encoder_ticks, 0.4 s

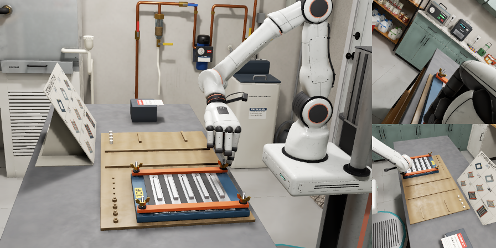R joints 5 2 133 35 79 -153, 404 156 72, 0 24 -97, 0 97 24, 0, tips 30 62 114, 26 58 173, 9 62 106, -14 57 94, -31 55 85. Torso joints 475. Base. Camera 795 1361 645, -19 -92 -34, -98 18 5
2110,2069,3566,2445,2944,312,0,30,62,114,26,58,173,9,62,106,-14,57,94,-31,55,85,475,0,0,2048

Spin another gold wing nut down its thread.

2097,2114,3512,2453,2942,324,0,30,63,114,25,61,174,9,62,105,-14,57,94,-31,55,85,475,0,0,2048
